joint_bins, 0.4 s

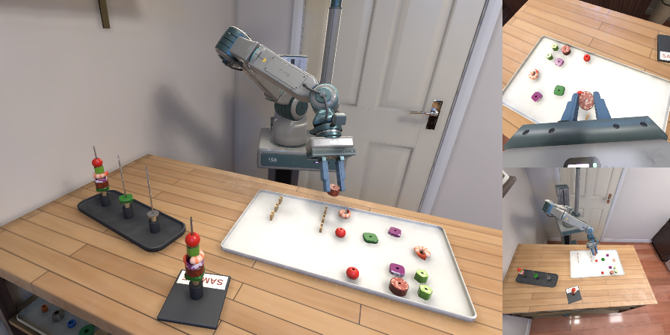R joints 49 53 81 115 -92 47 -117, 625 79 134, 56 12 -82, 21 -98 0, 27. Torso joints 546. Camera 1259 -88 471, -90 -5 -42, -7 100 3

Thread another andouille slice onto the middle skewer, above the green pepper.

163 116 130 128 136 133 145 59 127
